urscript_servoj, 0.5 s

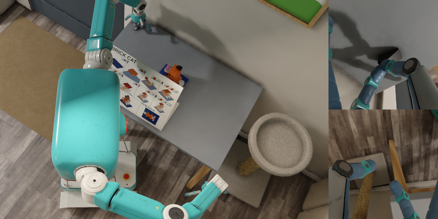R joints 90 47 -105 76 105 -62 -51, 547 -253 87, 0 -1 -100, -5 100 -1, 29, tips 0 -21 123, 96 0 109, 0 21 123, -96 0 108. L joints 36 105 -91 79 -54 38 -150, 229 736 32, 3 6 -100, -45 -89 -7, 0, tips 0 5 121, 79 0 120, 0 -5 120, -80 0 120. Torso joints 392. Base. Camera 155 -514 1732, 11 38 -92, 99 -3 11
servoj([1.5794, 0.8243, -1.8308, 1.3339, 1.8315, -1.0861, -0.8821]) # right
rq_move(196) # right
set_thumb([0.000, -0.021, 0.123]) # right
set_index([0.096, 0.000, 0.109]) # right
set_middle([0.000, 0.021, 0.123]) # right
set_ring([-0.096, 0.000, 0.108]) # right
servoj([0.6273, 1.8320, -1.5829, 1.3868, -0.9489, 0.6561, -2.6108]) # left
rq_move(255) # left
set_thumb([0.000, 0.005, 0.121]) # left
set_index([0.079, 0.000, 0.120]) # left
set_middle([0.000, -0.005, 0.120]) # left
set_ring([-0.080, 0.000, 0.120]) # left
set_torso([0.392])
set_base([0.000, 0.000, 0.0000])

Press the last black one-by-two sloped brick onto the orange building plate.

rq_move(195) # right
set_middle([0.000, 0.022, 0.123]) # right
servoj([0.6248, 1.8301, -1.5836, 1.3891, -0.9474, 0.6526, -2.6106]) # left
rq_move(233) # left
set_thumb([0.000, 0.014, 0.123]) # left
set_index([0.093, 0.000, 0.111]) # left
set_middle([0.000, -0.014, 0.123]) # left
set_ring([-0.091, 0.000, 0.113]) # left
set_base([0.000, 0.000, 0.0003])
